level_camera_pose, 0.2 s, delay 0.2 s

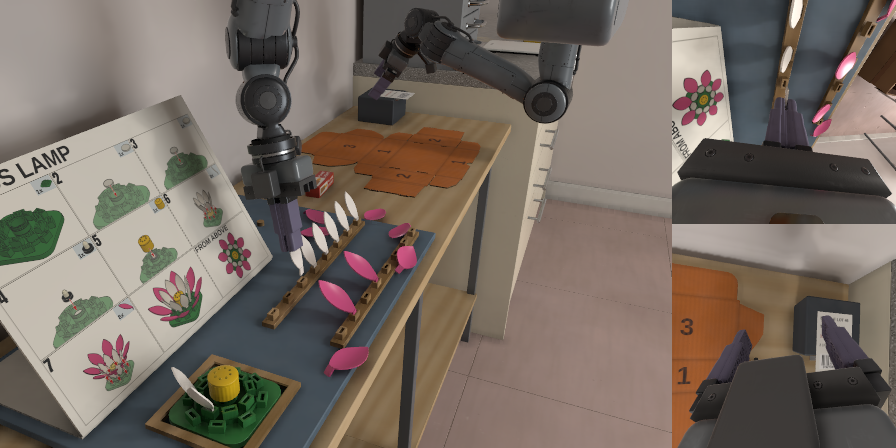R 113 379 1568, -48 79 39, 20 -33 92, 94. L -68 417 751, 17 96 -22, 89 -24 -38, 2. Base. Camera 512, 0 46 89, 100 0 0
R528595642452579539520467592094 L483604438517596478589476462002 B500500500

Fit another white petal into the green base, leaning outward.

L477602426517596478589476461000
